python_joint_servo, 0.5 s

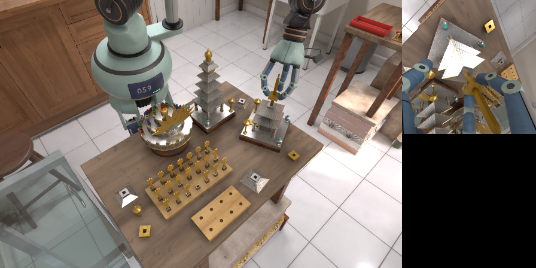R joints -40 36 87 -33 60 118, 467 274 169, 20 -34 -92, 47 -79 39, 61, tips 0 -70 147, 19 11 148, -20 12 148. Torso joints 272. Base. Camera 856 -201 655, -57 31 -76, 51 86 -3
arm.servo_j([-0.695, 0.629, 1.515, -0.574, 1.043, 2.064])
arm.gripper.move(0.061)
arm.move_thumb(0.000, -0.070, 0.147)
arm.move_index(0.019, 0.011, 0.148)
arm.move_middle(-0.020, 0.012, 0.148)
torso.move(0.272)
base.move(0.000, 0.000, 0.000)

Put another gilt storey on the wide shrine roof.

arm.servo_j([-0.707, 0.688, 1.527, -0.644, 1.012, 2.147])
arm.gripper.move(0.046)
arm.move_index(0.006, 0.010, 0.143)
arm.move_middle(-0.008, 0.011, 0.144)
